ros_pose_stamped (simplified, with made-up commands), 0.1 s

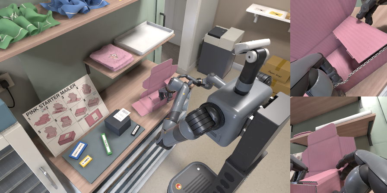R 526 -155 924, 28 89 -37, 77 3 64, 41, tips 11 22 122, 28 90 125, 6 68 124, -15 77 121. L 494 -5 889, -14 1 -99, -99 2 14, 0, tips 14 -27 122, 23 -40 121, 6 -41 121, -13 -47 121. Base. Camera -211 750 1933, 55 -44 -71, -62 -78 0
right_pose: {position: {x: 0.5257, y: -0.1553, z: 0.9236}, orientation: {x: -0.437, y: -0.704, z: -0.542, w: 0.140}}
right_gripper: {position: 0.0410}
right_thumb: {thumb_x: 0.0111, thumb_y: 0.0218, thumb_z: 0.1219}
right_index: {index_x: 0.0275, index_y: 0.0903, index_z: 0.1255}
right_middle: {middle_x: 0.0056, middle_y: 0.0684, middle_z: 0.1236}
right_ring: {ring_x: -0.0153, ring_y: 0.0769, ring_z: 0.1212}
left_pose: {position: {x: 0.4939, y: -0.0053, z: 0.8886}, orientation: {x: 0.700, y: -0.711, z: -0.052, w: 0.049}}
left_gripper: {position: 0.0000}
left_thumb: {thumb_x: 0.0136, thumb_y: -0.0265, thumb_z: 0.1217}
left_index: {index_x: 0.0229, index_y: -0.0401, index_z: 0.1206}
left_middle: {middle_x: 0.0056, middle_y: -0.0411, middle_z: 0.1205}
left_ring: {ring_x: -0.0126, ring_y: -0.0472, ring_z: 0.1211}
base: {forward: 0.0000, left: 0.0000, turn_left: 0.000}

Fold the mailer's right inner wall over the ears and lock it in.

right_pose: {position: {x: 0.5260, y: -0.1448, z: 0.9261}, orientation: {x: -0.378, y: -0.733, z: -0.558, w: 0.096}}
right_gripper: {position: 0.0033}
right_thumb: {thumb_x: 0.0191, thumb_y: 0.0485, thumb_z: 0.1154}
right_index: {index_x: 0.0265, index_y: 0.0738, index_z: 0.1250}
right_middle: {middle_x: 0.0056, middle_y: 0.0593, middle_z: 0.1212}
right_ring: {ring_x: -0.0153, ring_y: 0.0747, ring_z: 0.1207}
left_pose: {position: {x: 0.4912, y: -0.0103, z: 0.8828}, orientation: {x: 0.698, y: -0.712, z: -0.052, w: 0.052}}
left_thumb: {thumb_x: 0.0190, thumb_y: -0.0477, thumb_z: 0.1154}
left_index: {index_x: 0.0226, index_y: -0.0310, index_z: 0.1154}
left_middle: {middle_x: 0.0056, middle_y: -0.0386, middle_z: 0.1193}
left_ring: {ring_x: -0.0127, ring_y: -0.0471, ring_z: 0.1211}
base: {forward: -0.0001, left: 0.0000, turn_left: 0.000}
